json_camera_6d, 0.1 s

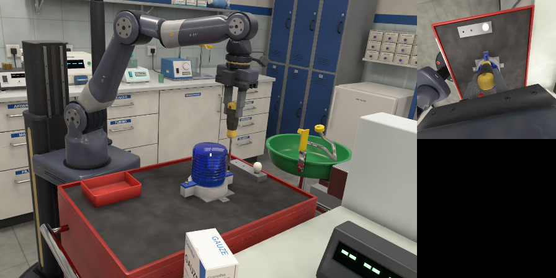R 68 -76 987, -8 94 33, 72 28 -64, 31. Camera 1358, 7 -94 -33
{"arm": {"position": [0.068, -0.076, 0.987], "rotation": [0.692, -0.188, 0.697, 0.718, 0.282, -0.637], "gripper": 0.031}}

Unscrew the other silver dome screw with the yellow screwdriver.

{"arm": {"position": [0.066, -0.077, 0.989], "rotation": [0.951, -0.034, 0.308, 0.300, 0.340, -0.891], "gripper": 0.022}}
